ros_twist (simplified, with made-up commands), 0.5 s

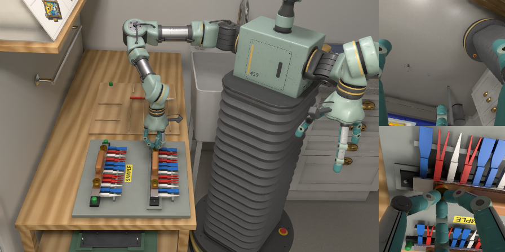R 419 -266 885, 0 0 -100, 95 30 0, 6, tips 0 -11 146, 10 6 146, -10 5 147. L 512 367 1260, 0 0 -100, 0 -100 0, 142, tips 0 82 147, 71 -41 147, -71 -41 147. Base. Camera 1352 494 1818, -69 -45 -57, -59 81 7

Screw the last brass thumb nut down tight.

right_twist: {linear: {x: -0.001, y: 0.001, z: -0.015}, angular: {x: 0.00, y: 0.00, z: -0.40}}
right_gripper: {position: 0.006}
right_thumb: {thumb_x: 0.000, thumb_y: 0.000, thumb_z: 0.000}
right_index: {index_x: 0.000, index_y: 0.000, index_z: 0.000}
right_middle: {middle_x: 0.000, middle_y: 0.000, middle_z: 0.000}
left_twist: {linear: {x: 0.000, y: 0.000, z: 0.000}, angular: {x: 0.00, y: 0.00, z: 0.00}}
left_gripper: {position: 0.142}
left_thumb: {thumb_x: 0.000, thumb_y: 0.000, thumb_z: 0.000}
left_index: {index_x: 0.000, index_y: 0.000, index_z: 0.000}
left_middle: {middle_x: 0.000, middle_y: 0.000, middle_z: 0.000}
cmd_vel: {linear: {x: 0.000, y: 0.000}, angular: {z: 0.000}}
